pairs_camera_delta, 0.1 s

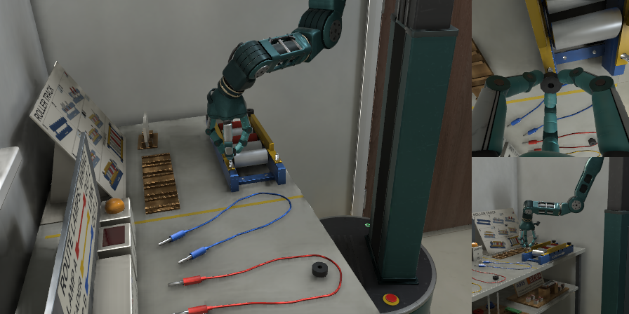R -15 -17 1128, 5 89 46, 87 19 -46, 24, tips 0 -19 152, 18 10 152, -18 11 152. Base. Camera 603, -5 -89 -46

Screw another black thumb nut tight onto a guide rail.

position x=+1 y=+5 z=+3 rotation rx=+0.3 ry=-0.6 rz=+0.1 grip=-15 thumb thumb_x=+0 thumb_y=+10 thumb_z=-4 index index_x=-12 index_y=-6 index_z=-6 middle middle_x=+12 middle_y=-7 middle_z=-6 | base forward=+0 left=+0 turn_left=+0.0
